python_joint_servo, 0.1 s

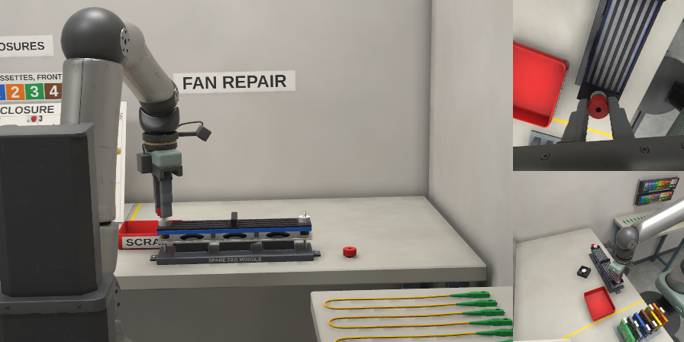R joints 24 8 14 107 -2 65 -123, 465 -84 102, 0 0 -100, -91 -41 0, 24. Torso joints 344. Camera -1164 -250 501, 98 -1 -20, -2 -100 -2
arm.servo_j([0.420, 0.145, 0.245, 1.871, -0.037, 1.126, -2.151])
arm.gripper.move(0.024)
torso.move(0.344)

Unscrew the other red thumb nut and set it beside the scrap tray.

arm.servo_j([0.437, 0.146, 0.263, 1.871, -0.039, 1.127, -2.398])
arm.gripper.move(0.013)
